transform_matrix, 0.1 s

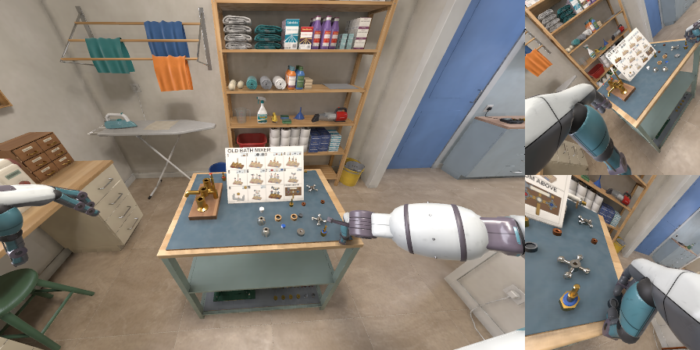R 535 -469 8, 1 0 -100, 77 -64 0, 16, tips 24 33 133, 26 83 134, 9 55 93. L 474 422 344, 0 0 -100, -87 50 0, 119, tips 21 14 152, 30 -130 154, 6 -130 154. Base. Camera 124 -16 706, 79 -15 -59, -18 -98 0
right matrix: 0.640 0.768 0.007 0.535 0.768 -0.640 0.003 -0.469 0.006 0.003 -1.000 0.008; gripper: 0.016; thumb: 0.024 0.033 0.133; index: 0.026 0.083 0.134; middle: 0.009 0.055 0.093
left matrix: -0.499 -0.867 0.000 0.474 -0.867 0.499 -0.002 0.422 0.002 -0.001 -1.000 0.344; gripper: 0.119; thumb: 0.021 0.014 0.152; index: 0.030 -0.130 0.154; middle: 0.006 -0.130 0.154
base: 0.000 0.000 0.000

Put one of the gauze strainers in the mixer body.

right matrix: 0.640 0.768 -0.002 0.535 0.768 -0.640 0.004 -0.469 0.002 -0.005 -1.000 0.011; gripper: 0.011; thumb: 0.024 0.038 0.132; index: 0.026 0.080 0.134; middle: 0.009 0.054 0.089
left matrix: -0.499 -0.867 0.000 0.475 -0.867 0.499 -0.002 0.422 0.002 -0.001 -1.000 0.345
